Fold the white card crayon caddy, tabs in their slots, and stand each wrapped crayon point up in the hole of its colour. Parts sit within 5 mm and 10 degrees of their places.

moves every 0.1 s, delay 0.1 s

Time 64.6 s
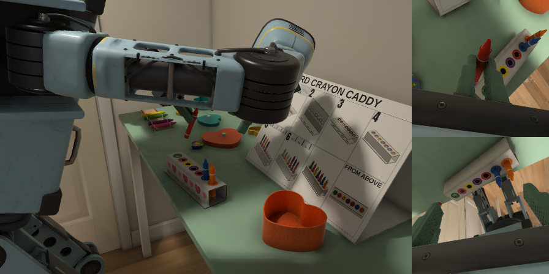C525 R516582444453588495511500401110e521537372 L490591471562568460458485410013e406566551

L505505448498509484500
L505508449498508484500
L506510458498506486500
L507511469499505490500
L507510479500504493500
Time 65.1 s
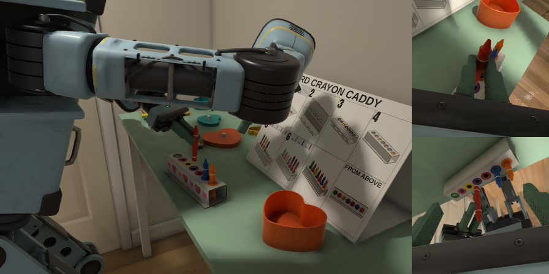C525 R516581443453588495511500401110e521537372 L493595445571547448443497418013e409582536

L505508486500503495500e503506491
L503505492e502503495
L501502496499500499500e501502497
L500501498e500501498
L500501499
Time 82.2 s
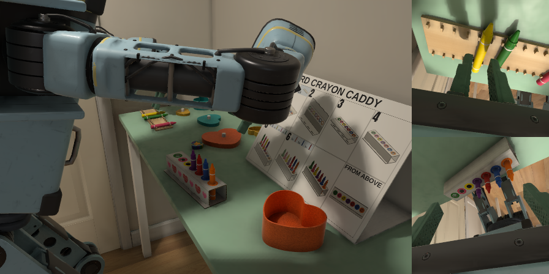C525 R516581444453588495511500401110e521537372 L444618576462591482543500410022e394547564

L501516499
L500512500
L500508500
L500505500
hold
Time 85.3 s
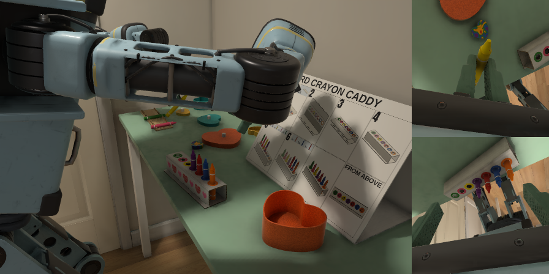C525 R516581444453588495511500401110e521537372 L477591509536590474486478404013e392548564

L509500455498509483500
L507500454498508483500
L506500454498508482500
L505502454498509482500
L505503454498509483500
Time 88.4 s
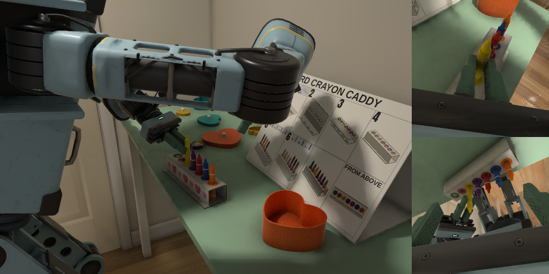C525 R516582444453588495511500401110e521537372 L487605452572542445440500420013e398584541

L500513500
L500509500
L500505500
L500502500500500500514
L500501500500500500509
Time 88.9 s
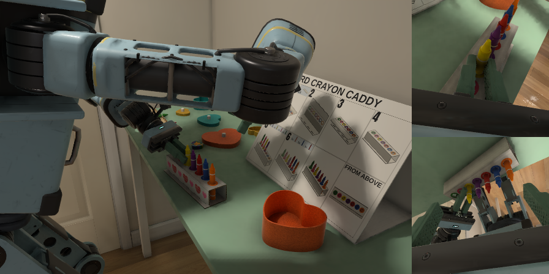C525 R516582444453588495511500401110e521537372 L487611452572542445440500420013e396586540

hold
hold
L498499501
L490494507
L482488515500499501500
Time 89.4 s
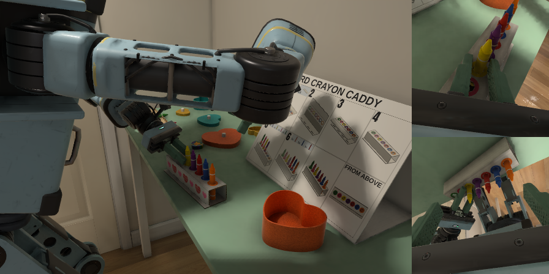C525 R516582444453588495511500401110e521537372 L486611452572542445440500420022e395586540

L484483522501496507500e492482521
L491480525501493514500
L495480528502492517500
L494483530502492517500
L493485532502491517500
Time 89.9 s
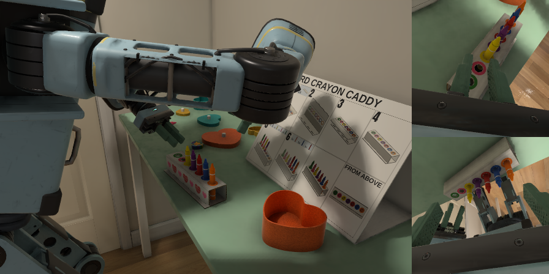C525 R516582444453588495511500401110e521537372 L480602464569555453448492415022e393576550

L492488534502491517500
L492490535502492517500
L492492536502492517500
L492494536502491518500e500473514
L492495536502491518500
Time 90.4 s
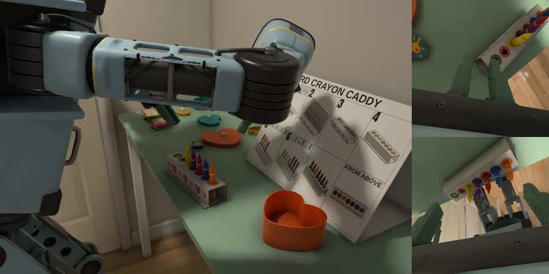C525 R516582444453588495511500401110e521537372 L476596482555576465467481408022e394562558

L492496536502491517500
L491498537502492517500
L491500537502492517500
L491501537502491517500
L491503536502491517500
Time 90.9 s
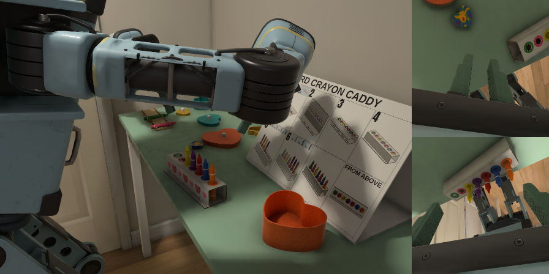C525 R516581444453588495511500401110e521537372 L471594502533591475489477403022e393551563

L491505536502492517500
L490507536502492517500
L490508535502491517500e502491502
L490510534502491517500
L491512534502491516500
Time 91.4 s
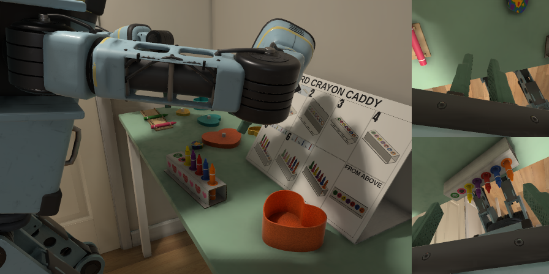C525 R516581444453588495511500401110e521537372 L466597522505598481512481403022e393547565

L491515532502492517500
L492517530502492517500
L492521528502492517500
L492524525502492516500
L494525520502493513500
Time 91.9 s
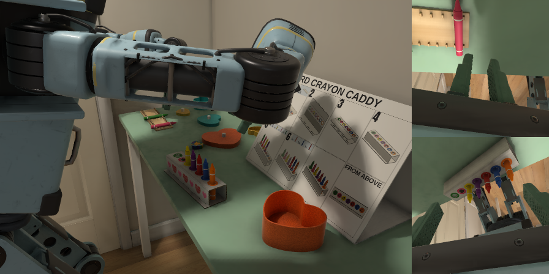C525 R516582444453588495511500401110e521537372 L461606539477596483533491406022e398548563

L496525514502494510500
L497519509501496507500
L498512505501498504500
L500505502
L500502501
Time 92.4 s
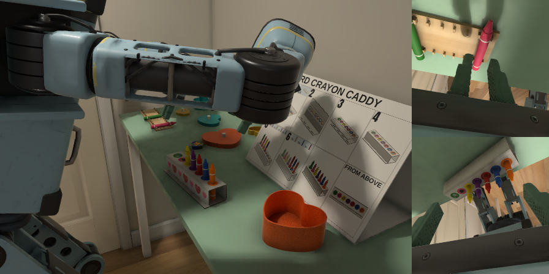C525 R516582444453588495511500401110e521537372 L458617546462591482542499409022e404552559

hold
hold
L500508499
L501515499
L501516499
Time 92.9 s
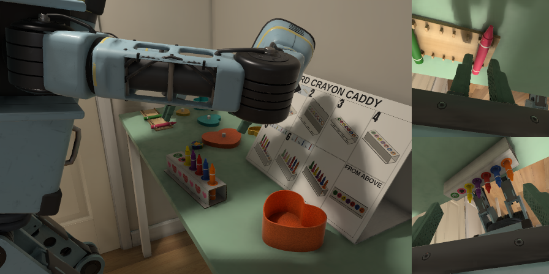C525 R516581444453588495511500401110e521537372 L458620546462591482542500409022e404553559

L501512500
L500508499
L500504500e502498500
L500502500
hold
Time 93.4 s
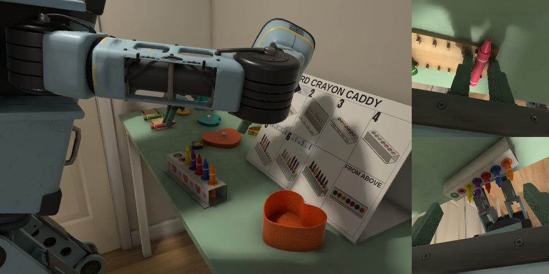C525 R516581443453588495511500401110e521537372 L459624546462591482542500409022e405554558

hold
L500502500500500500488
hold
hold
hold
L499495500
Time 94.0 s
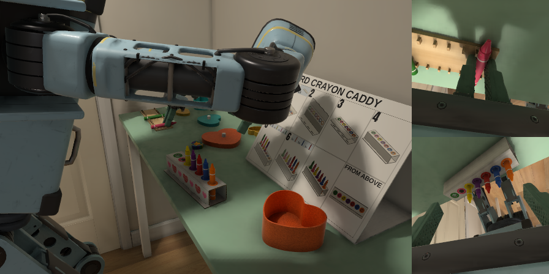C525 R516582443453588495511500401110e521537372 L459624546462591482542500409013e405554558

L499484500500500500496
L502473498500502496500
L505469493499506490500
L506469488498508485500
L509470484498508484500
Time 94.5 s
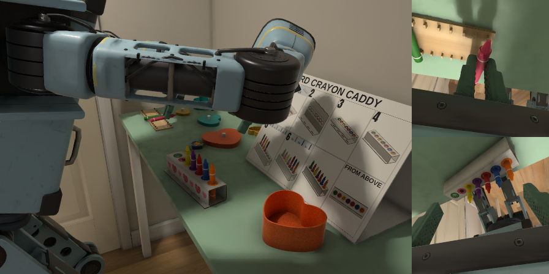C525 R516581444453588495511500401110e521537372 L460615545468593483538497408013e402550561

L511473480498508484500
L512476477498509484500
L513478474498509483500e491493504
L514481471497508483500
L514484469497508484500
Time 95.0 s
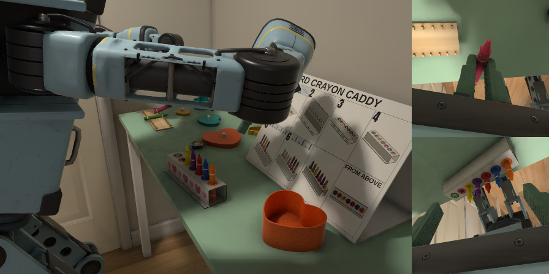C525 R516581444453588495511500401110e521537372 L466600533495599483520485403013e394546564

L513487468498508484500
L512489467498509483500
L511491466498509483500
L510492465498508484500
L509494464498508484500
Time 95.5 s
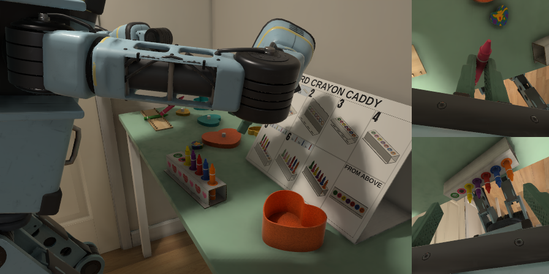C525 R516582444453588495511500401110e520537372 L473593515523595478498478402013e392548564

L508496463498509483500e500508498
L507497463498509483500
L506497463498508483500
L505498463498508483500
L504500463498509484500
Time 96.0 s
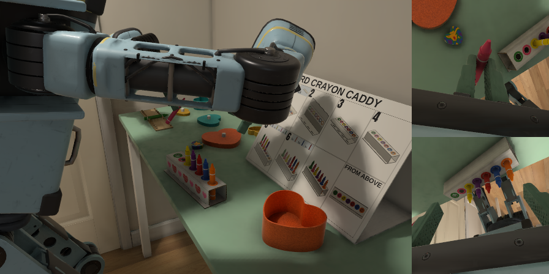C525 R516581444453588495511500401110e521537372 L477590495547583470475479405013e393553562

L503501463498509484500
L503503463498508483500
L503504464498508483500
L503505464498509483500
L503507464498509483500
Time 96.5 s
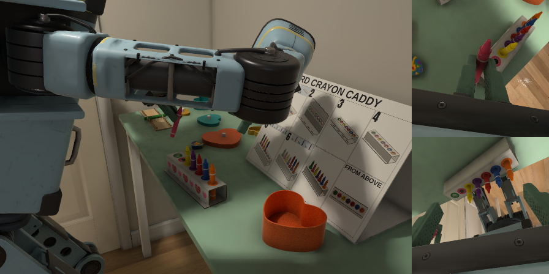C525 R516581444453588495511500401110e521537372 L479591475564564458455487412013e394566557

L505509469498507485500e499523485
L506511477498506488500
L507510483499505491500
L505509489499503494500
L503505493499502496500
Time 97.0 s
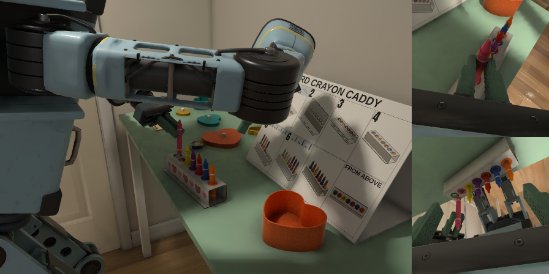C525 R516582444453588495511500401110e521537372 L481596460572546447441498419013e394577549

L502503496500501497500
hold
hold
L500500500
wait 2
L500503500
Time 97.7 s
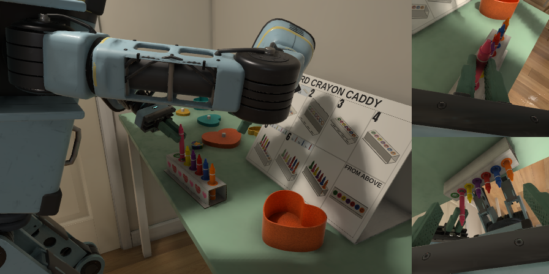C525 R516581444453588495511500401110e521537372 L482598458573542446440500420013e393579547

L500505500
L500506500
L501505500
L501505500
L500504500
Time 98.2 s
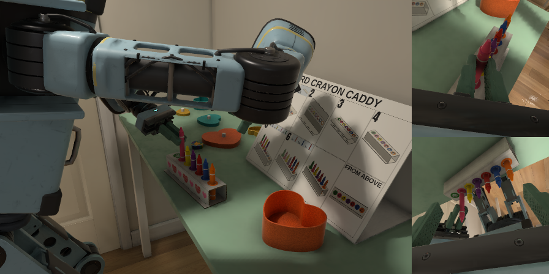C525 R516582444453588495511500401110e521537372 L482601458573542446440500420013e393580547

L500503500
hold
hold
hold
L500507500
L500515500
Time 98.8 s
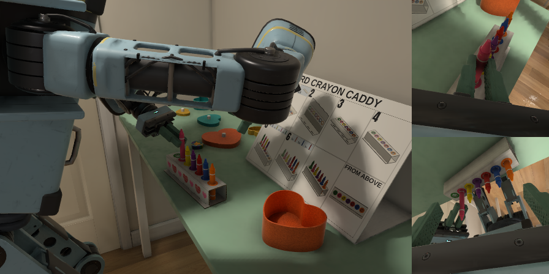C525 R516582444453588495511500401110e521537372 L483602458573542446440500420013e392581546

L499518500
L500517500
L500513500
L500509500
L500505500
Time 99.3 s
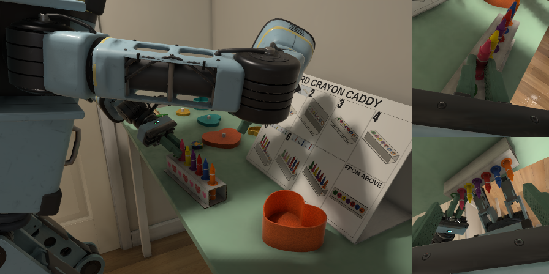C525 R516582444453588495511500401110e521537372 L482610458573542446440500420013e390584544

L500502500500500500514
L500501500500500500509
hold
hold
L498499501
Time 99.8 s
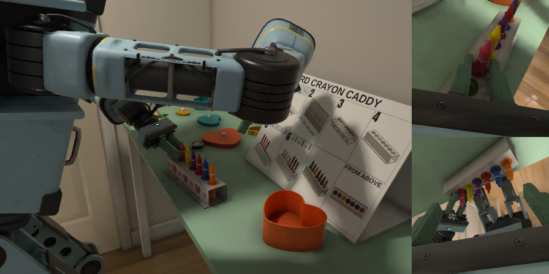C525 R516582444453588495511500401110e521537372 L482611458573542446440500420022e390584544

L490494508
L482488515500499501500
L485485521500496507500
L493485523501494514500
L498485526502492516500
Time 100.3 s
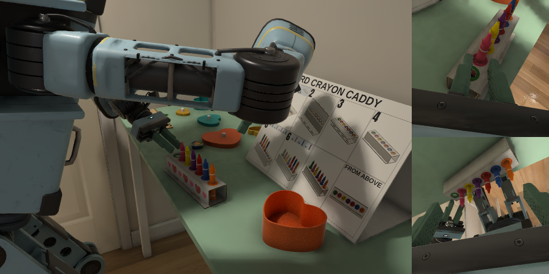C525 R516581444453588495511500401110e521537372 L477607464572545448442498418022e385580549

L499487527502492517500e511473517
L499489529502492517500e511473516
L499491530502492516500e509474514
L499493530502491517500
L500493530502491517500
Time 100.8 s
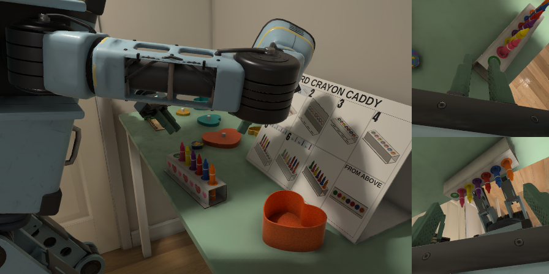C525 R516582444453588495511500401110e521537372 L476600479562567460458485410022e390566557

L500494531502492516500
L499494531501492516500
L499495531501491517500
L499496531502492517500
L498497531502492516500
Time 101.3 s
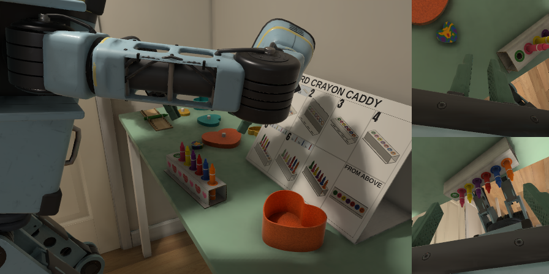C525 R516581444453588495511500401110e521537372 L476597496544585471480477405022e393555562

L497497531502492516500
L496497531502491517500
L496497531502491517500
L496498531502492516500e508487501
L494499531502492516500e508488501
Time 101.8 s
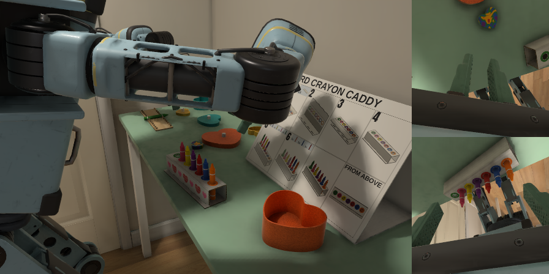C525 R516582444453588495511500401110e521537372 L474595513519596479503478403022e397549563

L493500531502491517500e508491500
L492501531502491517500e508493499
L491500531502492516500
L489501530502492516500
L488502529502492516500
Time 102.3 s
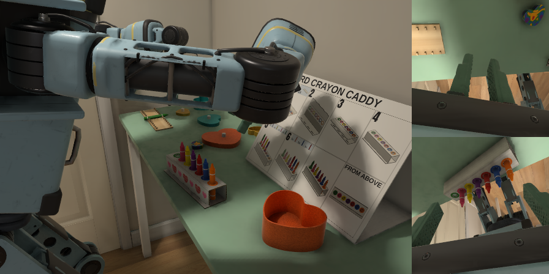C525 R516581444453588495511500401110e521537372 L470595530492598482524485404022e401544563

L487503529502491516500
L486504528502491517500
L484506528502492516500e507493499
L480511533501495510500e496490504
L477516538500498504500e485495507
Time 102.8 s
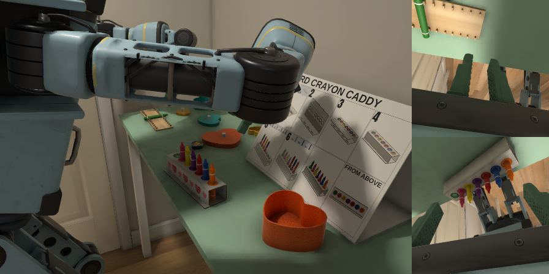C525 R516582444453588495511500401110e521537372 L463597545465592482542498409022e405542562

L475522539
L476528536
L481532528501500500500
L488533520
L493525513
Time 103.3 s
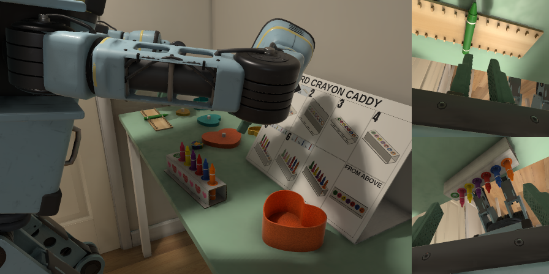C525 R516581444453588495511500401110e521537372 L450610564462591481544500410022e397544564

L496515508
L499506503
hold
L500500500
hold
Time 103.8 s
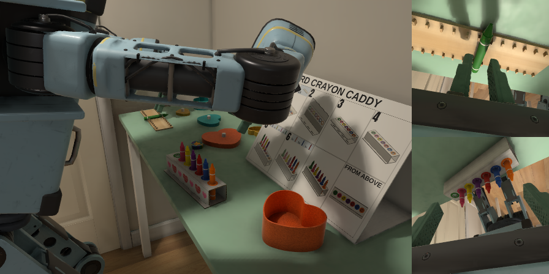C525 R516581444453588495511500401110e521537372 L448618568462591482544500410022e396547564

L500501500
L500507500500501500500
L500513500
L500515500500501500500
L500512500
L500508500
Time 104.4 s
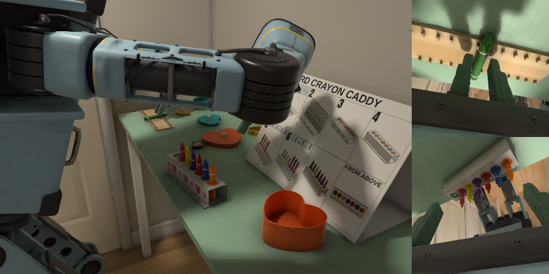C525 R516582444453588495511500401110e521537372 L448622568462591482543500409022e397549563

L500505500
hold
hold
L500501500500500500488
hold
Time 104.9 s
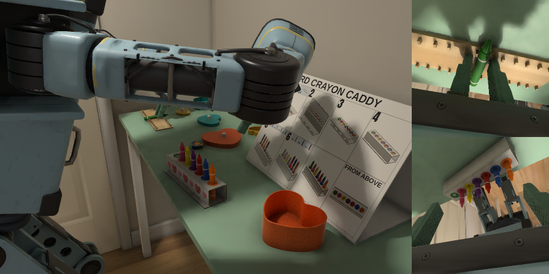C525 R516581443453588495511500401110e521537372 L448624568462591482542500409022e398550562

hold
hold
L499499500
L499490500500500500496
L500477498e496487505
L504463490e495481506
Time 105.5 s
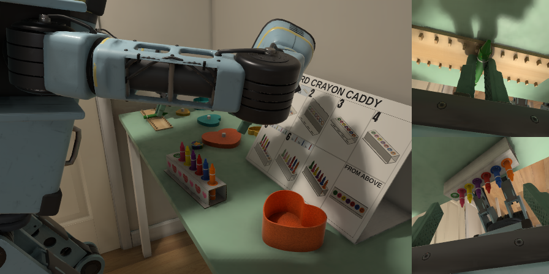C525 R516582444453588495511500401110e521537372 L448621568462591482542500409013e397549563

L507455479
L511457469
L514463463
L516471456
L516477454
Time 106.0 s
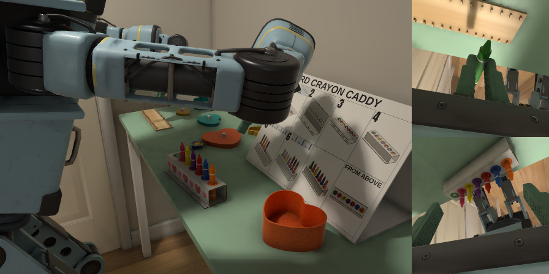C525 R516582444453588495511500401110e521537372 L454600553462591483542500409013e397541565

L515484457499502496500e512495497
L514489463498505491500
L512493469498507487500
L510496472498508484500
L509497474498509483500
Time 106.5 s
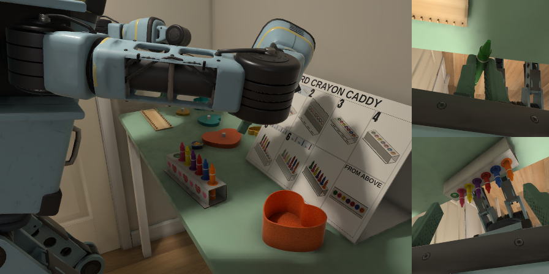C525 R516582444453588495511500401110e521537372 L461593533475595484534493406013e401539564

L509498473498509483500
L509498473498508483500
L509498473498509483500
L508498473498509483500
L508499473497509483500e492503501
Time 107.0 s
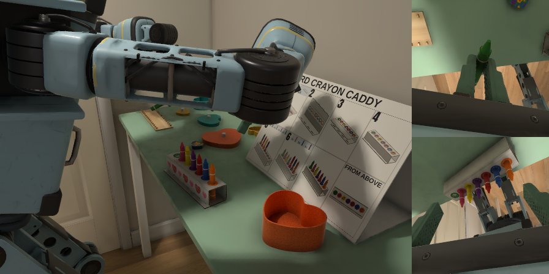C525 R516581444453588495511500401110e521537372 L466592518504598482513482403013e397541565

L507499472497509483500
L507499472498509483500
L506500471498508483500
L506500472498508482500
L506500472498509482500
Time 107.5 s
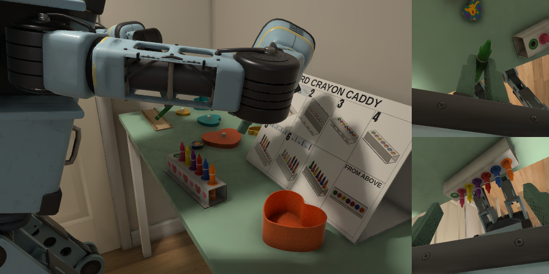C525 R516582444453588495511500401110e520537372 L470591502531592476491478403013e394545565

L505501472498509483500
L505501471498509483500
L505501471498509483500
L505502472498509483500
L504503472498509483500e497517494
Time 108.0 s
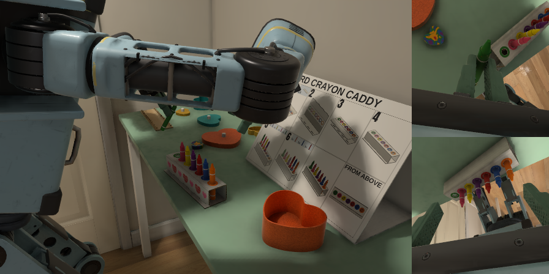C525 R516581444453588495511500401110e520537372 L473592487554577466467481407013e391553563

L504503472498509483500
L505503472498508483500
L505505472498508483500
L506506474498509483500
L507508479498507485500
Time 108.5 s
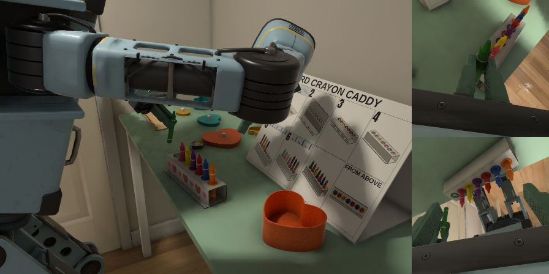C525 R516581444453588495511500401110e521537372 L475594471568556453448492415013e390565558

L507509484498505489500
L505507489499504492500
L503505493500503495500
L502504495499502497500
L502502497
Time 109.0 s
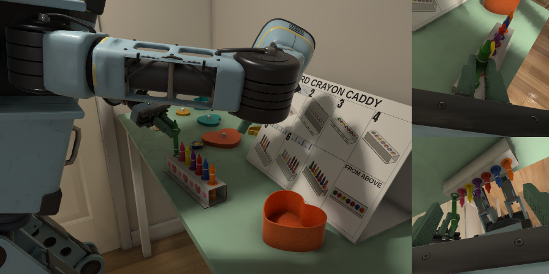C525 R516581444453588495511500401110e521537372 L478598464572543446440500420013e388573553

hold
hold
hold
L500503502
L500505502
L500506501
